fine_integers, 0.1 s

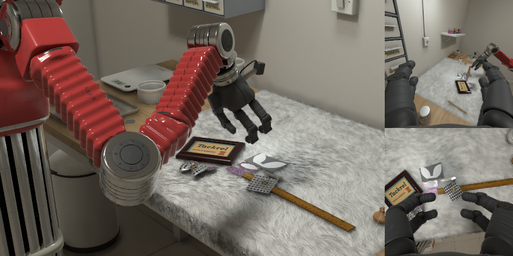R 410 -442 129, 37 -5 -93, -13 -99 0, 44, tips 18 -30 130, 18 30 130, -18 30 131, -18 -30 131. L 493 95 367, 37 -92 -11, -92 -38 10, 126, tips 18 74 147, 18 -74 147, -18 -74 147, -18 74 147. Camera -451 -1362 701, 56 72 -40, 78 -63 -5
40965,-44235,12858,30547,-1979,5872,4379,1842,-2968,13037,1842,3010,13015,-1842,2993,13072,-1842,-3015,13065,49325,9486,36738,16156,-9747,13495,12610,1842,7401,14657,1842,-7409,14653,-1842,-7409,14653,-1842,7409,14653

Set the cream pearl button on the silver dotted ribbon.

done
